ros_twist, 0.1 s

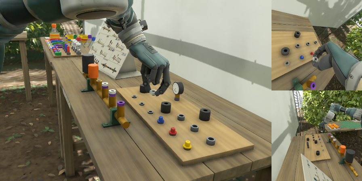R 472 -278 135, 0 0 -100, 53 -85 0, 15, tips 15 30 124, 24 59 126, 6 62 125, -10 42 56, -22 42 51. Base. Camera 94 -815 369, 48 81 -34, 87 -49 4

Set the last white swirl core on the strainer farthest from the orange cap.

twist: {linear: {x: -0.183, y: 0.102, z: -0.007}, angular: {x: -0.08, y: 0.00, z: -0.43}}
gripper: {position: 0.000}
thumb: {thumb_x: 0.000, thumb_y: 0.000, thumb_z: 0.000}
index: {index_x: 0.000, index_y: 0.000, index_z: 0.000}
middle: {middle_x: 0.000, middle_y: 0.000, middle_z: 0.000}
ring: {ring_x: 0.000, ring_y: 0.000, ring_z: 0.000}
little: {little_x: 0.000, little_y: 0.000, little_z: 0.000}
cmd_vel: {linear: {x: 0.000, y: 0.000}, angular: {z: 0.00}}
